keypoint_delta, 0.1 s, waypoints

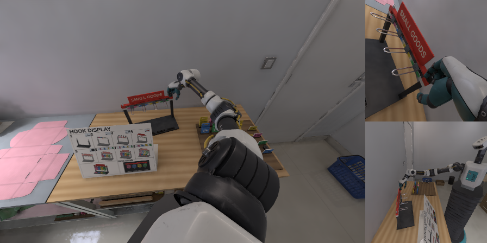R -67 494 715, -13 99 9, -86 -16 49, 25, tips 15 19 124, 16 74 126, 7 43 74, -10 40 66, -22 39 60. Base. Head -56 46. Camera 732, 0 72 69, 100 0 0

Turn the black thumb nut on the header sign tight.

R492500505505501498498499503t500499500i499506500m500500500r500500499l500500500 B500500500 E500500
